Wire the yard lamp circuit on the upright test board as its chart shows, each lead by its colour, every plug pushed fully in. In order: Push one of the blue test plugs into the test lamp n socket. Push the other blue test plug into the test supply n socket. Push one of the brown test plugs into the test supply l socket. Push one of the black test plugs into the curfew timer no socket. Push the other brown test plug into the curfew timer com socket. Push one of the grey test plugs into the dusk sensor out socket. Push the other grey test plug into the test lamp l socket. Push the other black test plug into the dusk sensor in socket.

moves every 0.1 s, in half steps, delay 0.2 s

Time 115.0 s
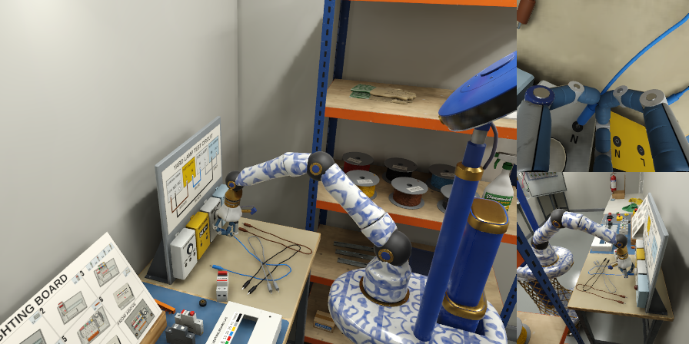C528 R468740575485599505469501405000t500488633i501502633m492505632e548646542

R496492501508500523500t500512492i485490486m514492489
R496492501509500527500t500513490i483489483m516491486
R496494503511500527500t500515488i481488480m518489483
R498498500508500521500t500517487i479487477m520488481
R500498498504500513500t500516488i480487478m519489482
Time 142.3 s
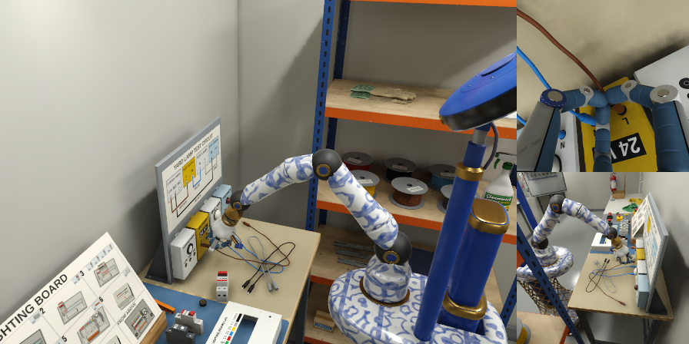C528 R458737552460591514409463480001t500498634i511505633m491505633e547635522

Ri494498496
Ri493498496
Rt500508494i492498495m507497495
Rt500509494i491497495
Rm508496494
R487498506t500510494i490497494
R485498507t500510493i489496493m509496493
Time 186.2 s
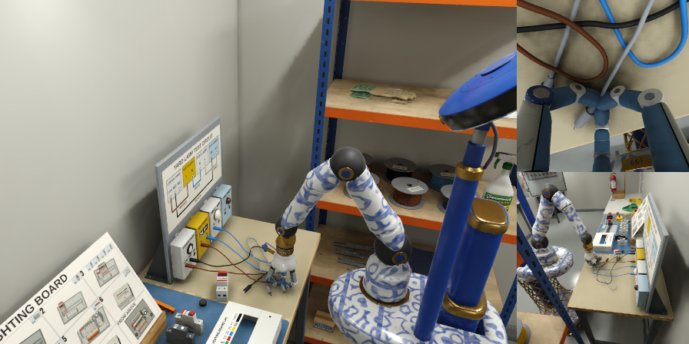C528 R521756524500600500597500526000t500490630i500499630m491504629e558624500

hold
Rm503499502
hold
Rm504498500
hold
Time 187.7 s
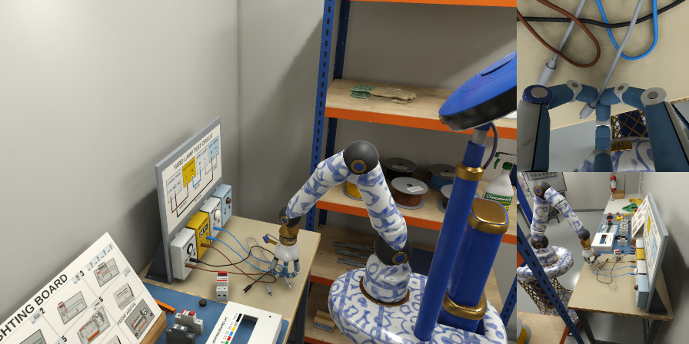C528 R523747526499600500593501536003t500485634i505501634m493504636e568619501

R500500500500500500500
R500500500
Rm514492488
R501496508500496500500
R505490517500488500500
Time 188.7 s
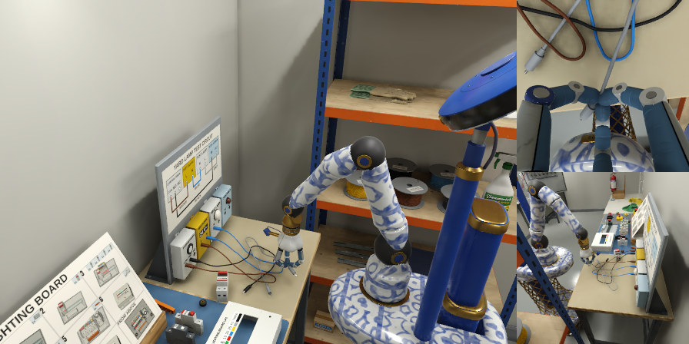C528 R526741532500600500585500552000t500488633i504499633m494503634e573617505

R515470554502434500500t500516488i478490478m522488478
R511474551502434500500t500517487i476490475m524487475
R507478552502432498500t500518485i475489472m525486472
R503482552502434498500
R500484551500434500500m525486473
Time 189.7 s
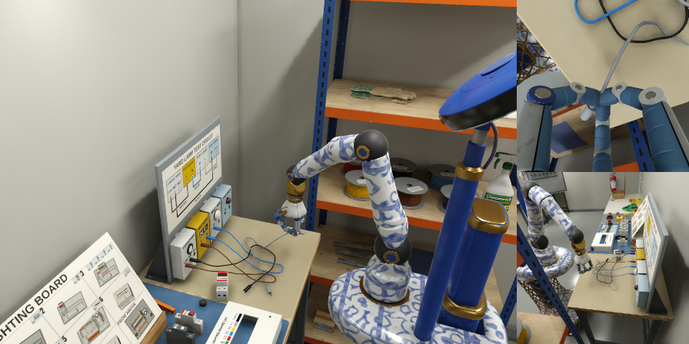C528 R531728564500600500471500596000t500490632i504499633m495503633e576617515

R486496547500434500500
R486498547502434500500
R483498545502434500500
R481498544502434500500
R481500546502434502500
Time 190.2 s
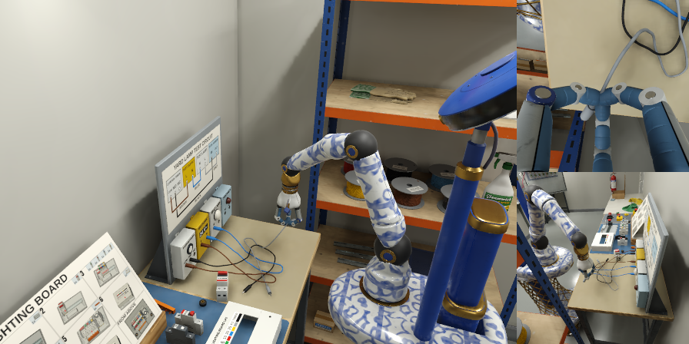C528 R527726577500600500420500560000t500490632i504499633m495503633e572620523

R479500546500434500500
R477498544501434496500
R472500541505434493500
R470500537506434489500
R466500538510436486500
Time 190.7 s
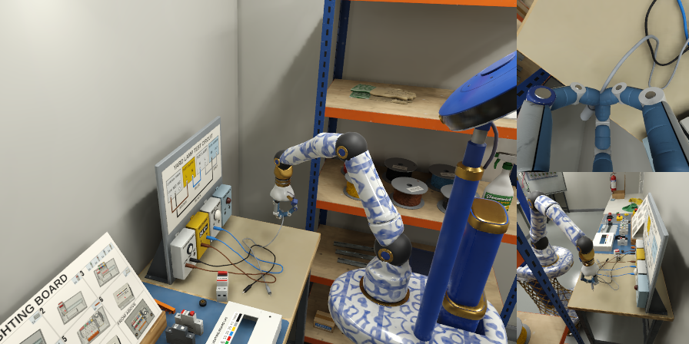C528 R522726589501600500400501500000t500490632i504499633m495503633e567626533

R463502535513438484500
R459502531518438485500
R456502530522440484500
R452506528526440486500
R450512527528440487500
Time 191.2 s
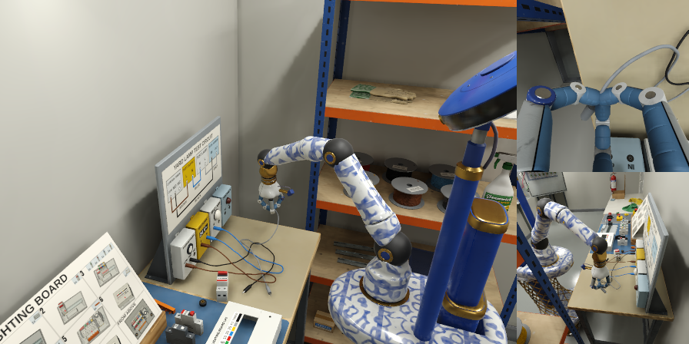C528 R512727600511598513420517443000t500490632i504499633m495503633e559634539

R444518528529442491500
R436528529530444495500
R436534527524456498500
R443534522514478500500
R458528515
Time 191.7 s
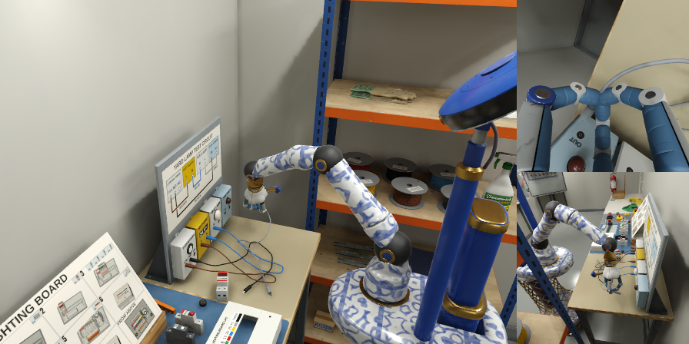C528 R497731609506590542464542417000t500490632i504499633m495502633e551639536

R477516508
R492506503t500516487i476489475m523487475
Rt500513490i479491481m520489481
Rt500509494i484494487m515491487
Rt500508495i485495489m514492489
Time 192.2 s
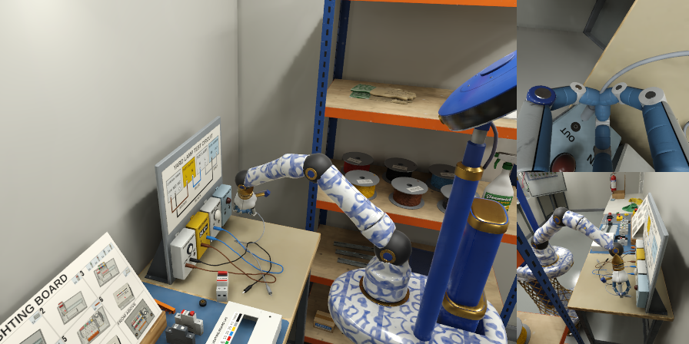C528 R487737613502588548472547416000t500490632i504499633m495503633e545646538

hold
hold
Rt500509494
hold
hold
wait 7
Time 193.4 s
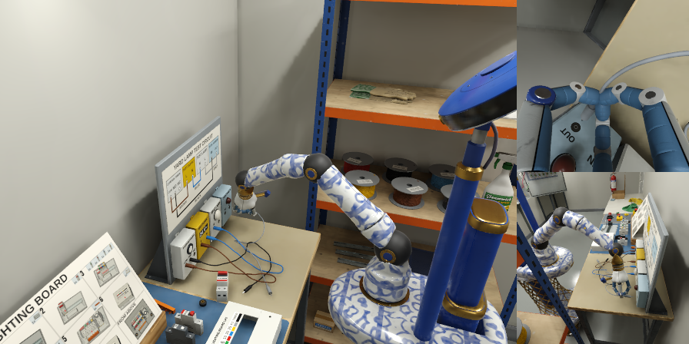C528 R487737613502588548472547416000t500489632i504499633m495503634e545646538

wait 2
R496500501501502504500
R490500502504504510500
R486500502504504512500
R484500503502502514500
R488502504502502512500
R492504503501502508500
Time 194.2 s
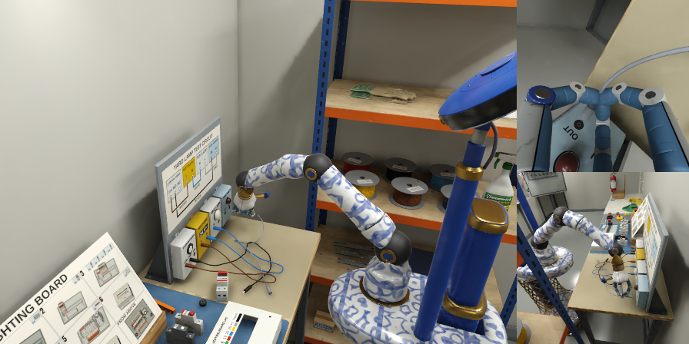C528 R486737613499587550469547418000t500489632i504499633m495503634e545646538

R492504501501502506500
R492504503503500504500
R492502503503496508500
R494500503504494513500
R496498503507490519500
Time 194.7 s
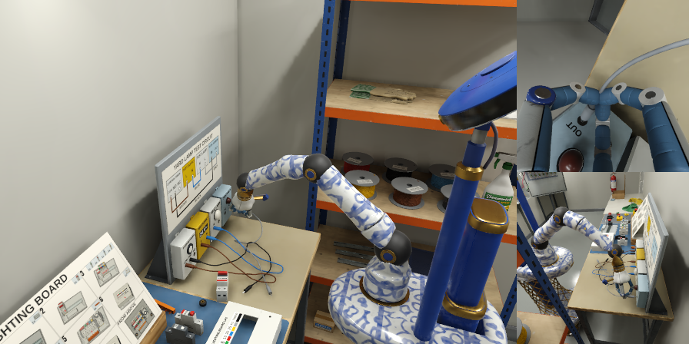C528 R483738614493585551463546419000t500489632i504499633m495503634e544646537

R494498501508486521500
R496498499507488517500
R498498500504494513500t500511492i483493485m517490485
Rt500513491i480492482m519489482
R498500500500498502500t500514489i478491479m521488479
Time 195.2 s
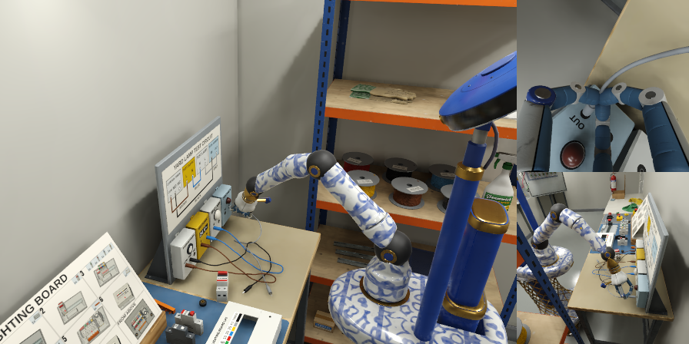C528 R481738615475580555463544418000t500489632i504499633m495503634e547642535

Rt500516487i476490476m523487476
Rt500518486i475489473m525486473
R496498501t500518485i474488471m525485471
R494498501
R488498502
R483500505m525486472
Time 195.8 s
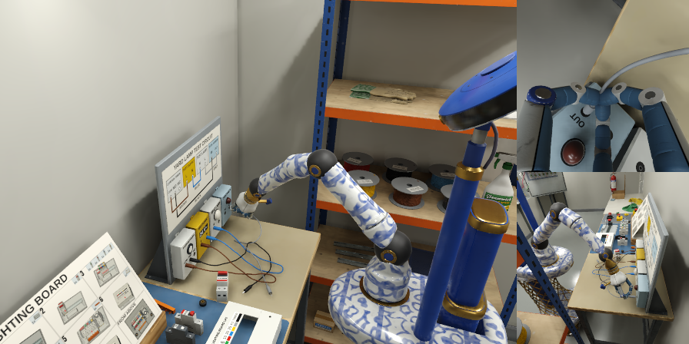C528 R481738615471579555463544418000t500490632i504499633m495503633e548641535

R483500505i474488472
R481500505
R479500506
hold
hold
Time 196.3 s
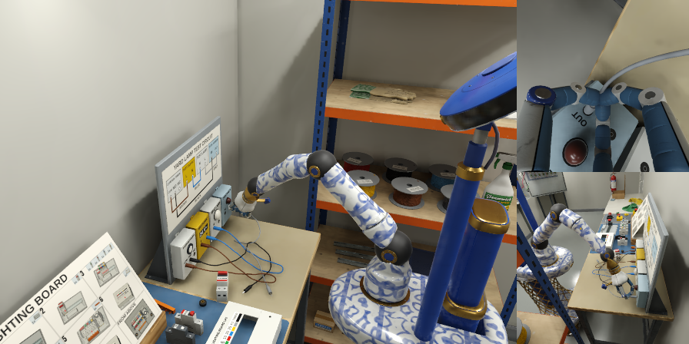C528 R479738616472579555463544418000t500490632i504499633m495503633e547642536

hold
R490498502t500515488i477490476m522487476
R494498499t500504495i492498489m508495489
R498498498t500490500i511509498m490506498
R500500498t500485502i518513500m483510500
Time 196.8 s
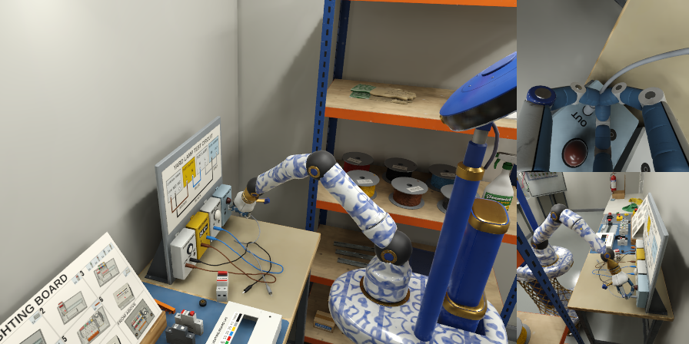C528 R479738616471579555463544418000t500490632i504499633m495503633e547642536

R502498500t500484503i520515501m482510501
R506496499500502498500i514509502m489506502
R518476485t500498500i505503501
R528454463
R536448433498494498500i499499500
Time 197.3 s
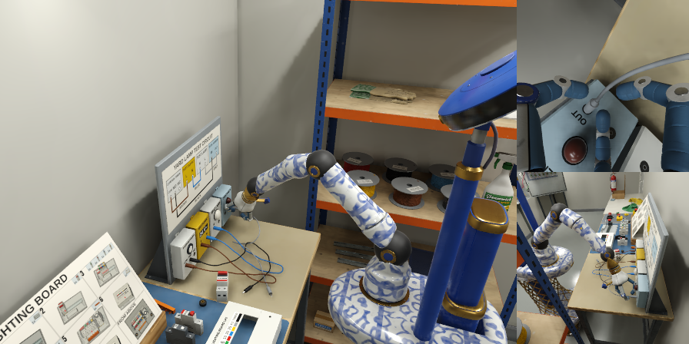C528 R480737615472579555463544418036t500473633i523513632m478513633e547642535

R537456415493486495500
R532472401487476492500
R527488394484470488500
R525496392481464485500
R522498391479458481500
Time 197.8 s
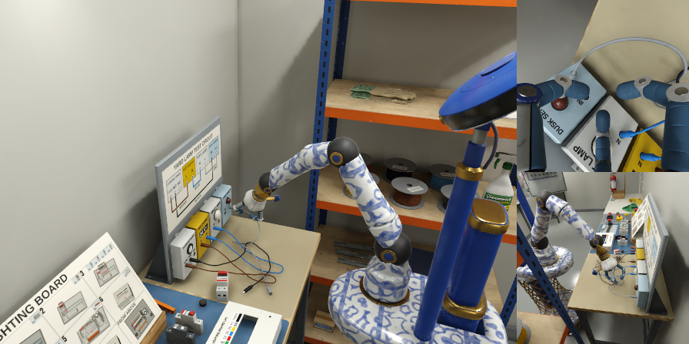C528 R489726593468583546475540412035t500475633i522513632m478513633e560627526

R525498392480454477500
R522498391480452477500
R520498389482452475500
R520498391483452472500
R520500391488454474500
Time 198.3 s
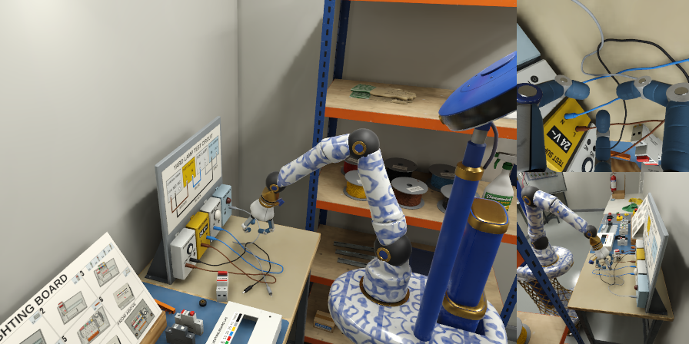C528 R495726566470593521514526405035t500475633i522513632m478513633e575620526

R520506391489456473500
R522518391491460473500
R523528393494464477500
R522534403495470481500
R521536417498478486500
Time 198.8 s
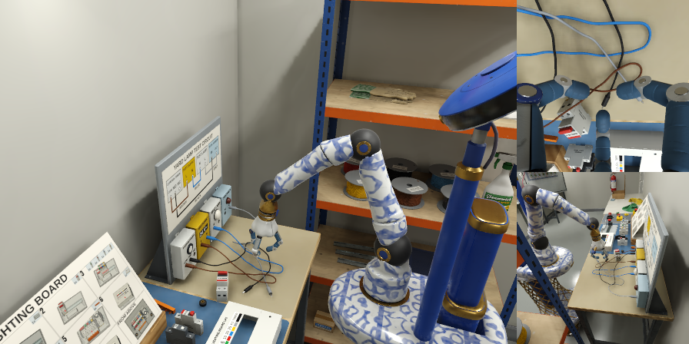C528 R502729533492600502559507420035t500475633i522513632m478513633e575619524

R514528441499488492500
R508516464
R503506483
R501502496
hold
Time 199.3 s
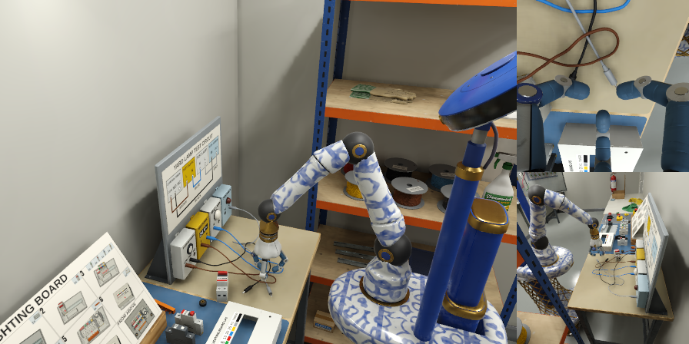C528 R506736516500600501570500429035t500475633i522513632m478513633e569621521

hold
R502514500
R502532500
R504558499
R504576499498500500500
R502572500
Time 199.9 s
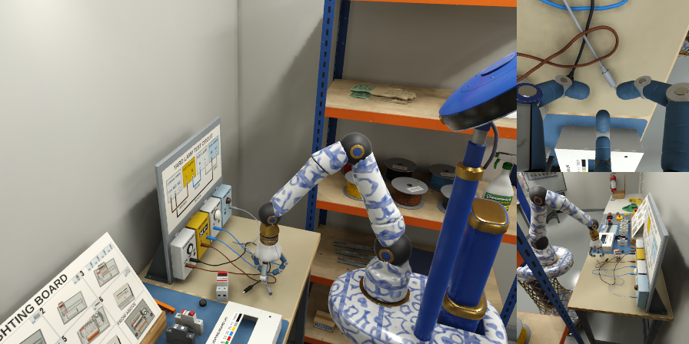C528 R507739515500600500570500429035t500475633i522513632m478513633e567622522

R501554504
R500530510
R497508517
R496504515
R498504511
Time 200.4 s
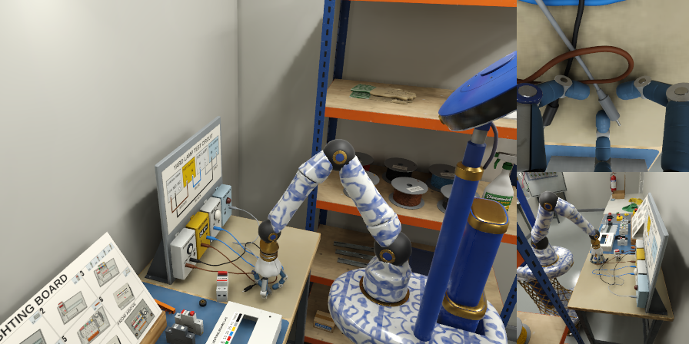C528 R507755516500600499570499429034t500475632i522513632m478513632e557629526

Ri500500501
Rt500498501
hold
hold
Rt500497501
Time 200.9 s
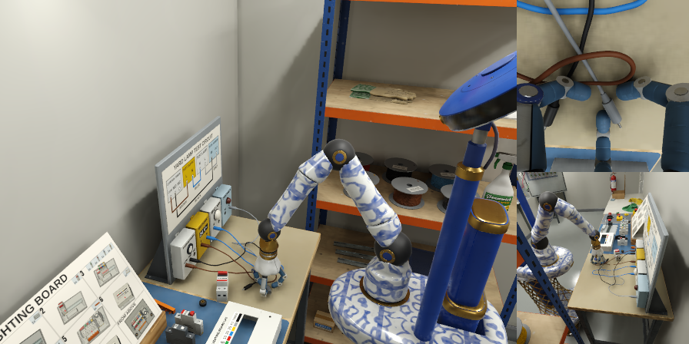C528 R507755518500600500570500429033t500476632i521513632m478513632e558629527

Rm500499501
Rt500497502
R500502502500502500500i501499502
R499502506500508500500
R497504509500514498500
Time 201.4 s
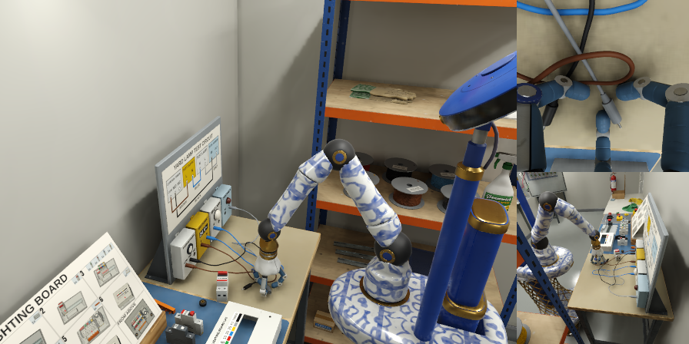C528 R507755518500600500570500429034t500475632i521513632m478513632e558629527

R499504508500512498500
Ri502500502m499499501
hold
Ri503500501
Rm499500500
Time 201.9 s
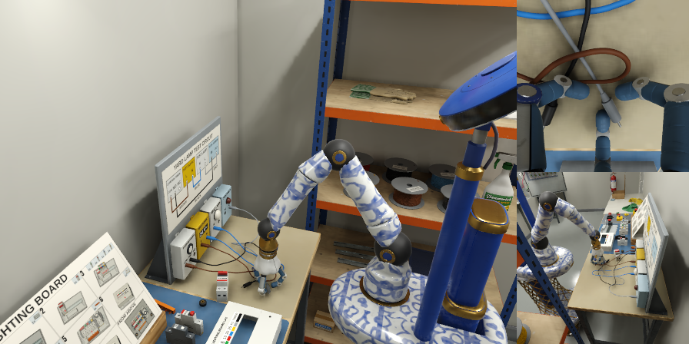C528 R506755519500600500565500424033t500474633i520512633m479512633e557629526

R501504506500506500500i504500501
R500504510500510500500t500499500
R500504510498510500500
R500504510498510498500m499500501
Rt500499501
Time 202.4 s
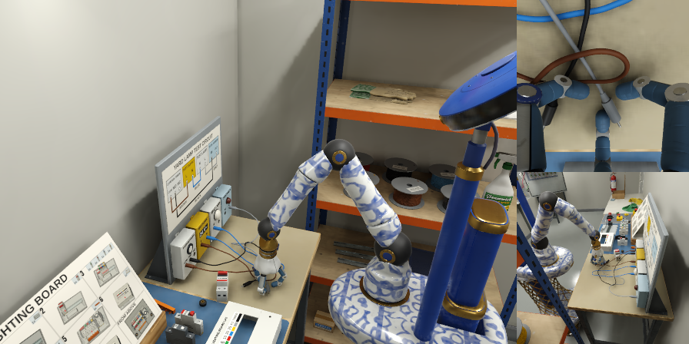C528 R506755520500600500562500422034t500474633i522512632m478512632e558629526

R501504504500502500500
R501504504500502500500
Rt500499501
R500504502
hold
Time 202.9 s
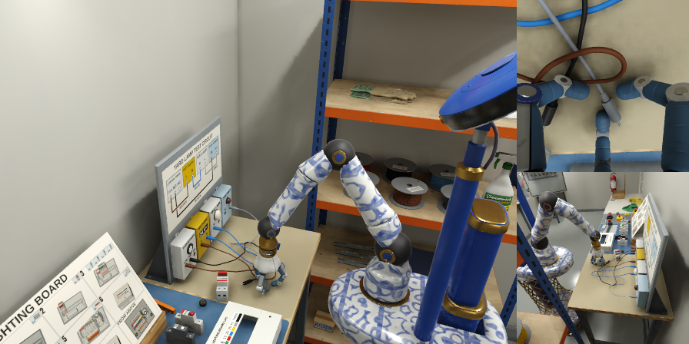C528 R506755521500600500558500419034t500475633i522512632m478512632e558629527

R501504506500504500500i502501502
R502504510500510500500t500500501
R502504512500512498500
R502504512498510498500
R501504508498506500500
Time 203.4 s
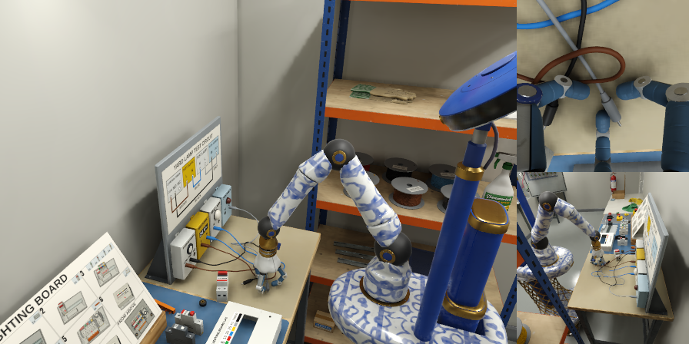C528 R506755521500600500557500418034t500475633i522513632m478513633e558629526

hold
Rt500498501i502500502
hold
Rt500502500i499498501m502499500
Rt500505500i496497500m505498500
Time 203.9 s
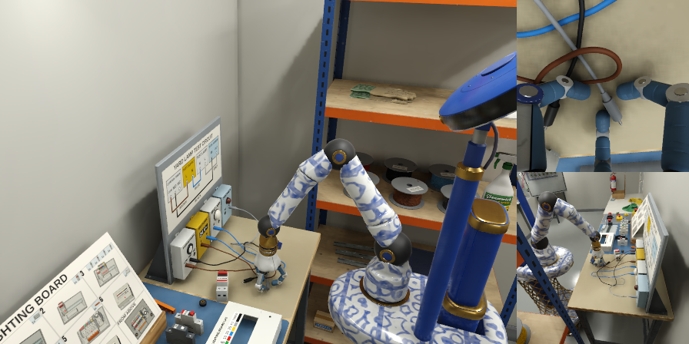C528 R506755522500600500552500415034t500476633i522513633m478513633e558629527

hold
Rt500504500i496497500m505497500
Rt500503500i496498500m504497500
Rt500503500i496498500m504497500
Rt500503500i496498500m504497500
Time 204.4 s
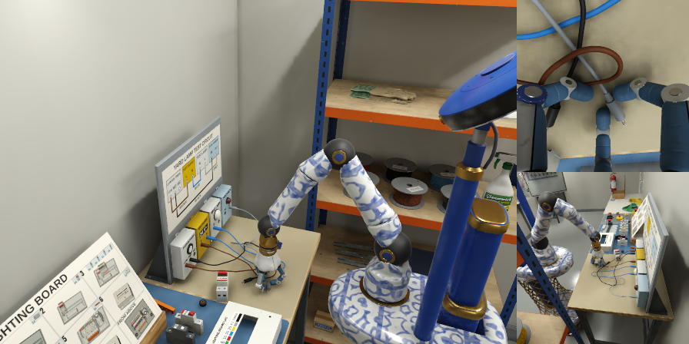C528 R506755523500600500552500414025t500480633i518510632m483511633e558629527

Rt500504500i500500501m504498500
Rt500504500m504498500
Rt500504500i501501500m505498500
Rt500504500
Rt500504500m505498500
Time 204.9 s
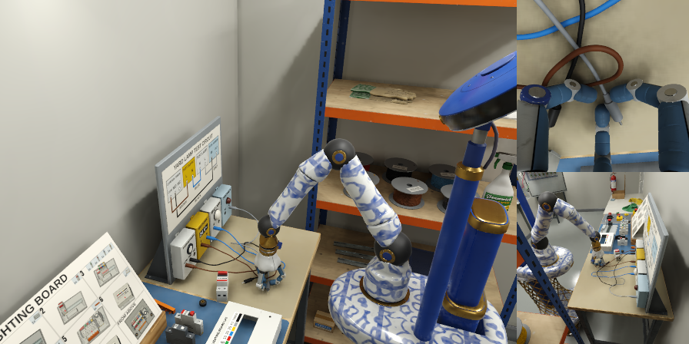C528 R506755523500600500552500414016t500484632i515509632m487507633e558629527

Rt500504500m505498500
Rt500504500
Rt500504500m505498500
Rt500504500m505498500
Rt500504500i500501500
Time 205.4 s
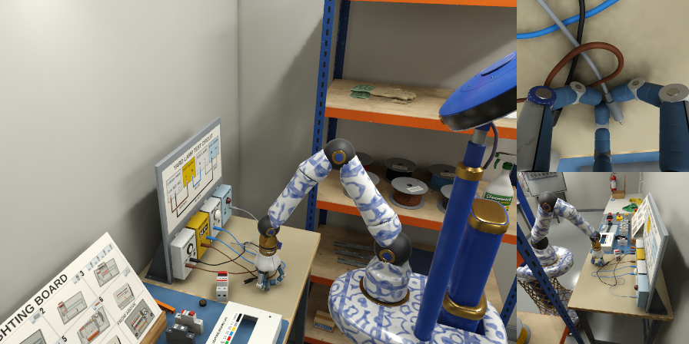C528 R506755523500600499552500414011t500489632i517509632m491504633e558629527

Rt500505500m505498500
Rt500505500m505498500
Rt500505499
Rt500506499m506497499
hold
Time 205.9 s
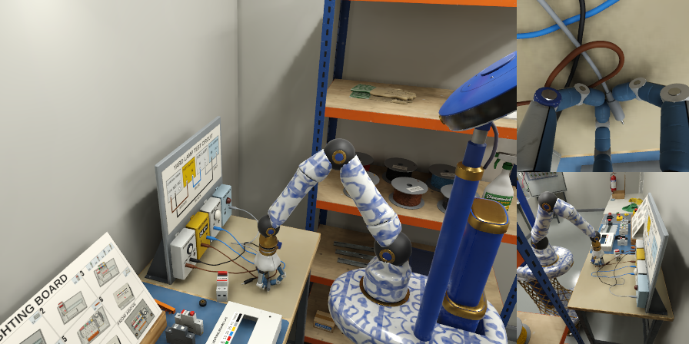C528 R506755523500600499552500414008t500494634i518510633m493504634e558629527

hold
Rm507496498
hold
hold
Rt500506496i496497498m507496495
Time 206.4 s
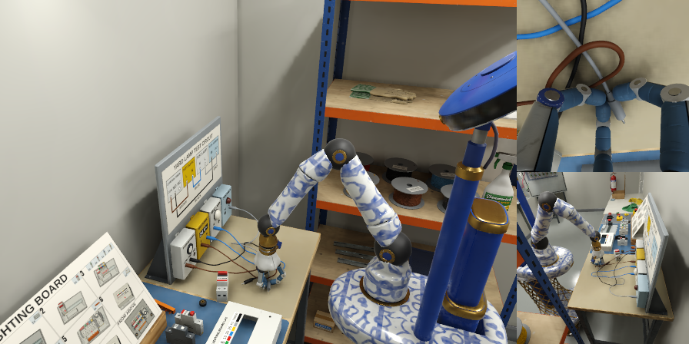C528 R506755523500600499552500414007t500495635i518511633m493505635e558629527

Rt500513489i486492490m517490485
Rt500520482i478487482m524486474
Rt500520481i477487480m526485471
Ri479489483m526485473
Rt500518483
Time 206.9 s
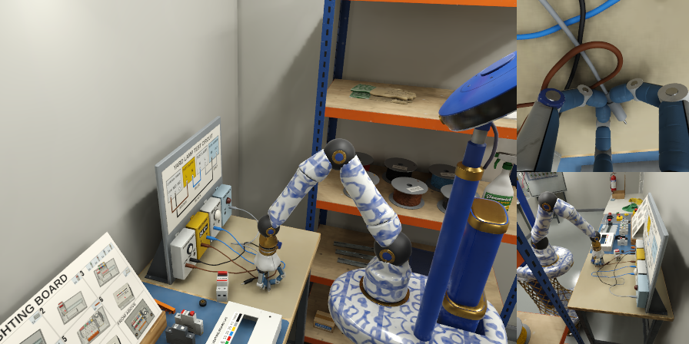C528 R506755523500600499552500414002t500497633i515507630m493504633e558629527

hold
hold
R504498499
R510494496500498500500
R517492491500494500500t500519482m525485473
R524490488502492500500
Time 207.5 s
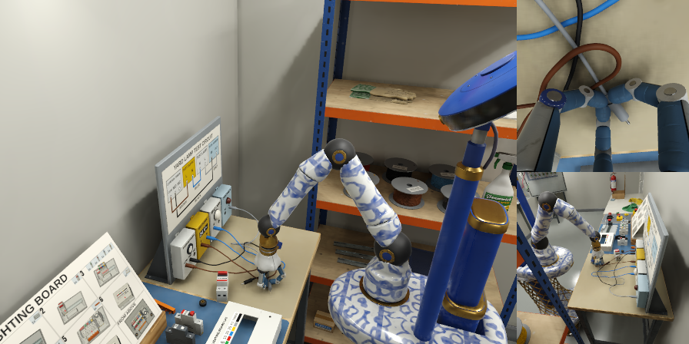C528 R507755523500600499552499414000t500498633i515507630m494504633e558629527

R530494485502490500500i478490483
R536500482500488498500
R534502484498488498500
R530504487500490500500
R523504490500494500500
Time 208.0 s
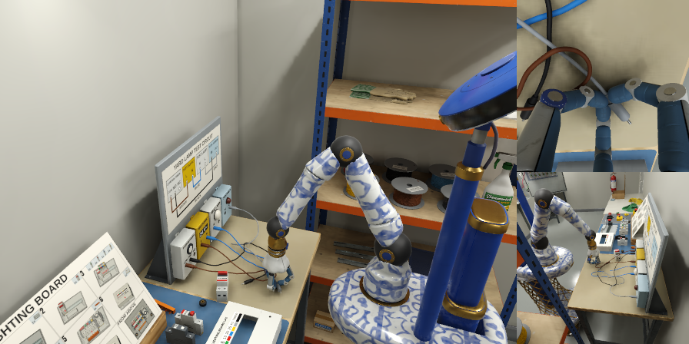C528 R515754519500600500560500420000t500499633i515507630m495504633e562625525

R513502494
R506500497500498498500
hold
R500500500
hold
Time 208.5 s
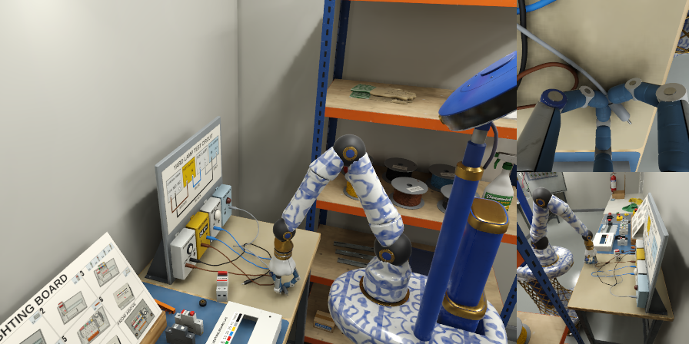C528 R519754517500600500563500422000t500499633i515506630m495504633e564624523

Rt500518482
Rt500510489i484493489m517489482
R500502500t500493497i495499498m500499494
R500504500t500480500i504505502m487507499
Rt500478501i505506503m486509500
Ri506507503m488509502
Rt500494500i504503502
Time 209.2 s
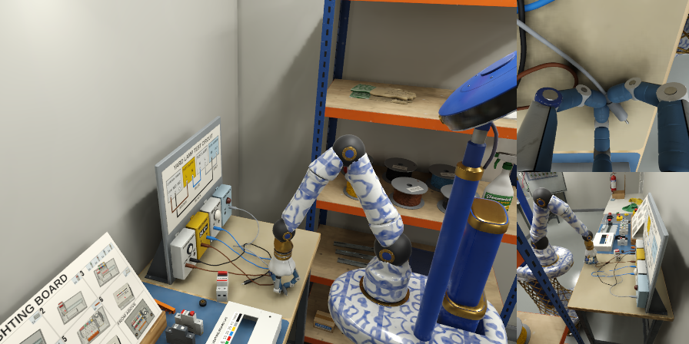C528 R519755517501600500563499422006t500492631i515506630m492503631e564624524

Ri501501501
hold
R502502502500494502500
R505502505500490502500
R505504505500488500500
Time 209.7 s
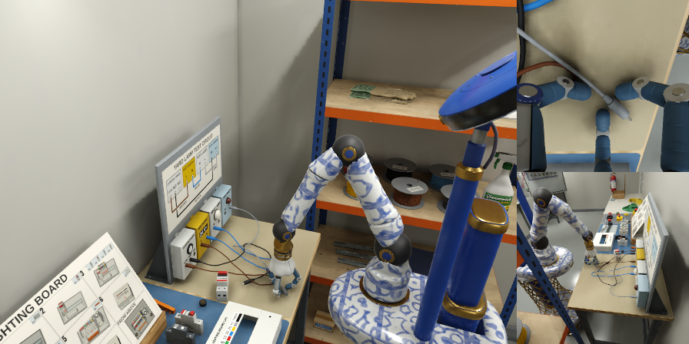C528 R519755517501600500563499422031t500477632i520512633m480512633e564624524

R505504505500488500500i501499500
R505504503500492500500
hold
Ri502500501m501500501
Rt500500501
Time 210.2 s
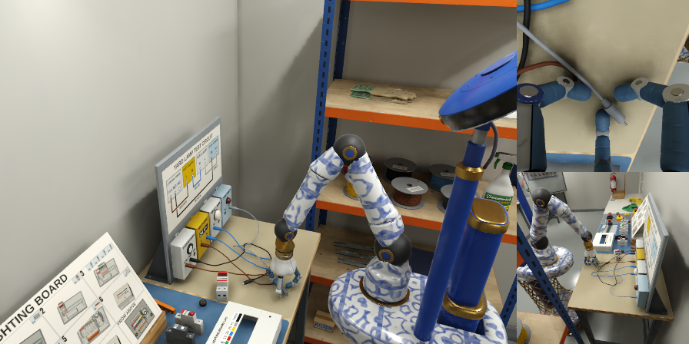C528 R520755518500600500570500429029t500477632i519511632m480511632e565624525

Rt500503501i499499501m502499501
Rt500505501i497498501m504498501
Rt500505500
Rt500504500i496498500m504498500
Rt500504500i496498500m504498500
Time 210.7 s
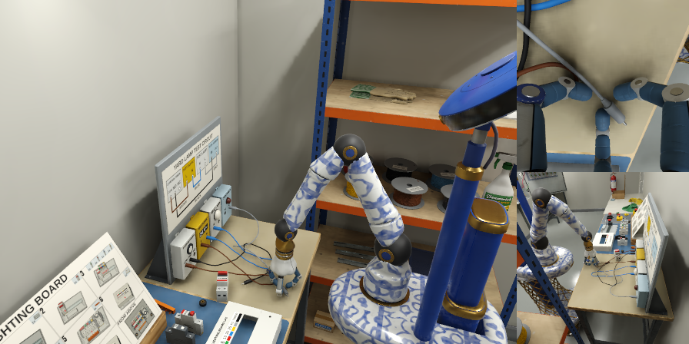C528 R520755518500600500570500429026t500479633i518511632m481510632e565624525

Ri496498500m504498500
Rt500504500i496498500m504498500
Rt500504500i496498500m504498500
Rt500504500i501500500m500500501
Rt500504500m499501500
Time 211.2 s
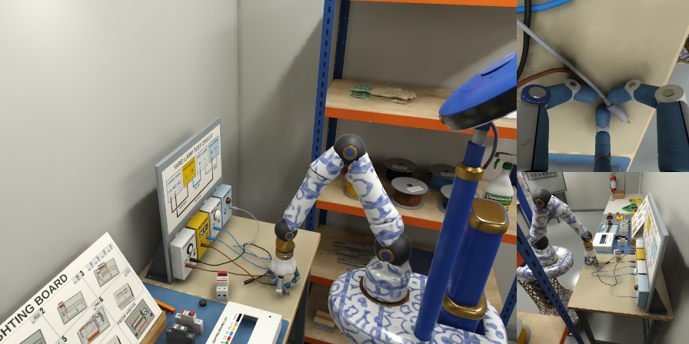C528 R520755518500600500570500429015t500484632i513508632m487507632e565624525

Rt500504500i501501500
Rt500504500
Rt500504501
Rt500504501
Rt500504501
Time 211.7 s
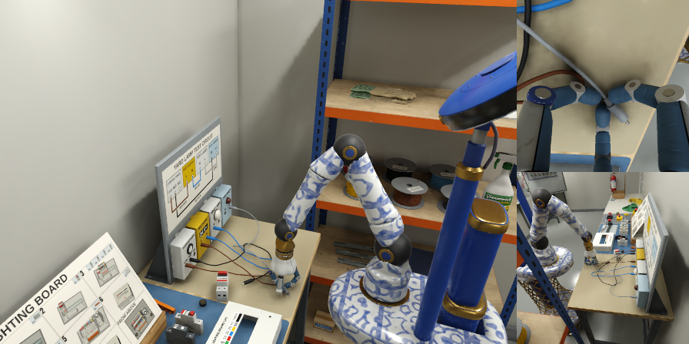C528 R520755518500600500570500429012t500489632i514508632m487507632e565624525

Rt500504500
Rt500505500
Rt500505500
hold
Rt500506496i491494495m509495495
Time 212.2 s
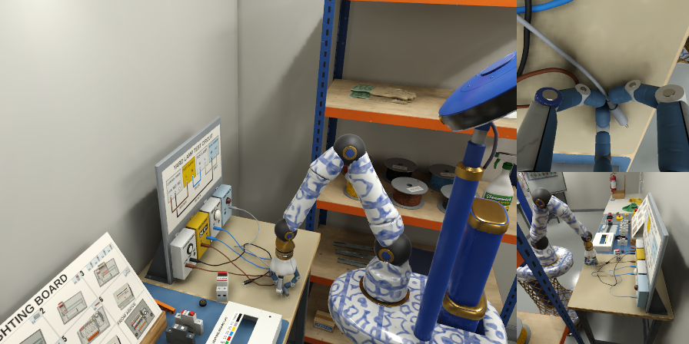C528 R520755518500600500570500429008t500495632i514508632m487508632e565624525

Rt500512489i482489486m518490486
Rt500517484i476485478m524486478
Rm521488481
Rt500513490i482488485m517490486
Rt500509494i488491491m512492491
